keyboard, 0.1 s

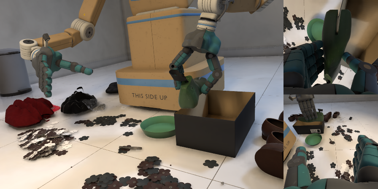R -300 123 861, 73 43 -52, -60 4 -80, 156, tips 0 -96 181, 43 93 184, 14 93 184, -14 93 184, -43 93 184. L 152 178 759, -30 95 3, 89 29 -34, 58, tips 0 50 180, 43 -34 183, 14 -34 183, -14 -34 183, -43 -34 183. Camera 375, -3 25 97, 99 11 0

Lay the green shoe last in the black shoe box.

L> d20 w3 e4 x15
